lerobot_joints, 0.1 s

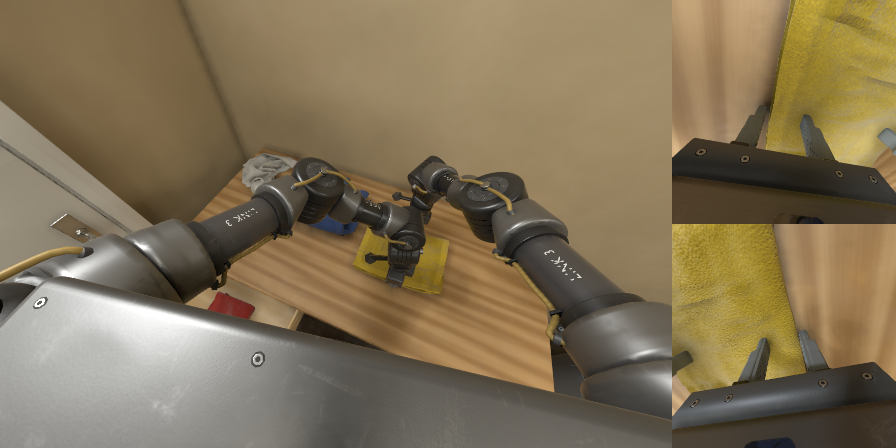R joints 74 -3 -130 29 -58 28 56, 612 -159 819, -10 2 -99, 98 -19 -11, 42. L joints 71 -17 -117 68 -57 -13 75, 425 -123 820, 7 -12 -99, 98 -18 9, 49. Torso joints 849. Base. Head 12 56. Camera 120 15 1533, 55 12 -83, 21 -98 0
{"right_j1.pos": 73.9, "right_j2.pos": -3.2, "right_j3.pos": -130.3, "right_j4.pos": 29.4, "right_j5.pos": -57.9, "right_j6.pos": 28.2, "right_j7.pos": 55.5, "right_grip.pos": 38, "left_j1.pos": 71.0, "left_j2.pos": -17.2, "left_j3.pos": -116.6, "left_j4.pos": 67.9, "left_j5.pos": -56.8, "left_j6.pos": -12.7, "left_j7.pos": 75.2, "left_grip.pos": 44, "t1.pos": 849.5, "forward.pos": 0.0, "left.pos": 0.0, "turn_left.pos": 0.0, "pan.pos": 12.0, "tilt.pos": 56.1}

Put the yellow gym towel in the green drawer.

{"right_j1.pos": 73.4, "right_j2.pos": -3.7, "right_j3.pos": -131.2, "right_j4.pos": 28.2, "right_j5.pos": -57.5, "right_j6.pos": 29.1, "right_j7.pos": 55.5, "right_grip.pos": 38, "left_j1.pos": 70.8, "left_j2.pos": -17.3, "left_j3.pos": -116.7, "left_j4.pos": 67.5, "left_j5.pos": -56.6, "left_j6.pos": -12.6, "left_j7.pos": 75.0, "left_grip.pos": 44, "t1.pos": 849.4, "forward.pos": 0.0, "left.pos": 0.0, "turn_left.pos": 0.0, "pan.pos": 12.1, "tilt.pos": 55.9}
